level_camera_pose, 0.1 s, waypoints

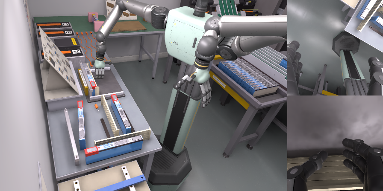R -237 969 1412, -10 99 -6, 41 -1 -91, 28, tips 0 -24 145, 23 22 146, 0 22 147, -23 23 146. L 287 572 766, 0 100 0, -75 0 67, 126, tips 0 76 145, 23 -74 147, 0 -74 147, -23 -74 147. Base. Camera 1039, 8 62 78, 99 -12 0
R441742603490599494541499409028t500500500i500500500m500500500r500500500 L572643441500600500425500567126t500500500i500500500m500500500r500500500 B500500500

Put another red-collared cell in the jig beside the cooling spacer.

R443725604498600498541499409042t500493500i500507500m500507500r500506500
